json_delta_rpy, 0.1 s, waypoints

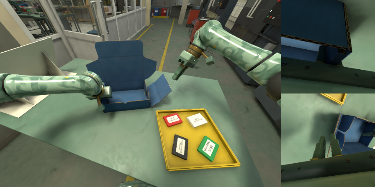R 577 -181 150, -18 43 -89, -54 71 45, 14. L 544 204 24, 44 5 -90, -12 99 0, 10. Base. Head 0 46. Camera 182 -1 440, 69 0 -72, 0 -100 0

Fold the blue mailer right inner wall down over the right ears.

{"right": {"position": {"x": 6.4, "y": -9.2, "z": -12.7}, "rotation": {"roll": 1.1, "pitch": 1.7, "yaw": -4.7}}, "left": {"position": {"x": 1.4, "y": 0.9, "z": -2.9}, "rotation": {"roll": 0.5, "pitch": -0.9, "yaw": 0.1}, "grip": 0.07}, "base": {"forward": -0.1, "left": 0.1, "turn_left": 0.0}, "head": {"pan": 0.1, "tilt": 0.0}}
